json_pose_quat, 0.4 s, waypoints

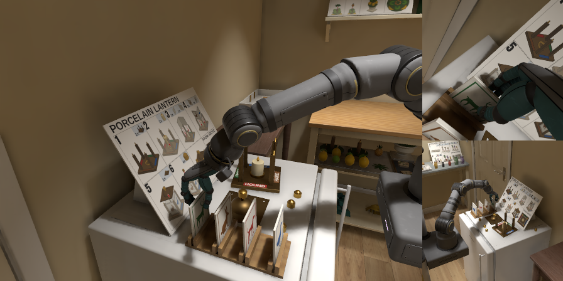R 582 293 90, -6 1 -100, 100 0 -6, 22, tips 13 22 105, 18 57 105, 3 57 105. Base. Camera 344 728 459, 39 -83 -40, -91 -41 -3
{"arm": {"position": [0.582, 0.293, 0.090], "rotation": [0.023, -0.709, -0.705, 0.019], "gripper": 0.022, "thumb": [0.013, 0.022, 0.105], "index": [0.018, 0.057, 0.105], "middle": [0.003, 0.057, 0.105]}, "base": [0.000, 0.000, 0.000]}

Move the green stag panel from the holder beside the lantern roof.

{"arm": {"position": [0.582, 0.292, 0.089], "gripper": 0.012, "thumb": [0.013, 0.028, 0.105], "index": [0.018, 0.053, 0.105], "middle": [0.003, 0.053, 0.106]}, "base": [0.000, 0.001, 0.001]}
